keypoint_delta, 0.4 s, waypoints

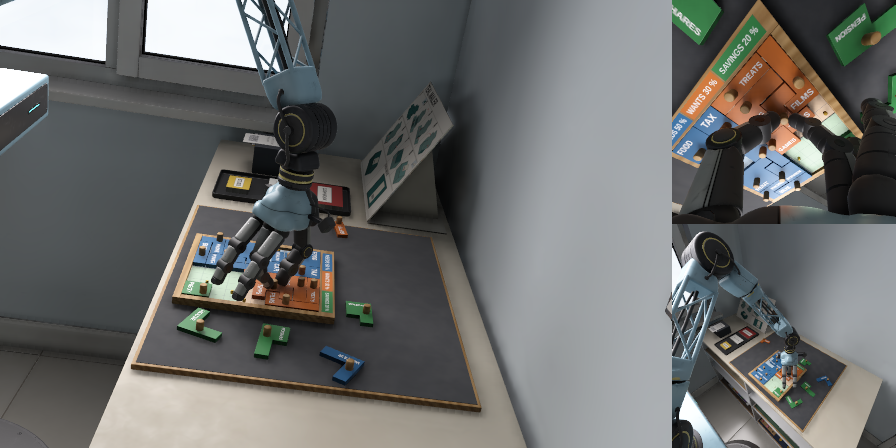R -9 650 1253, -5 100 -4, -72 -7 -69, 10, tips 0 -17 176, 30 106 171, 0 16 179, -30 106 170. Base. Camera 706, 6 39 92, 99 -15 0

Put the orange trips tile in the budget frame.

R500501500508500508492499492t500494500i500509494m500505500r500509495 B500500500
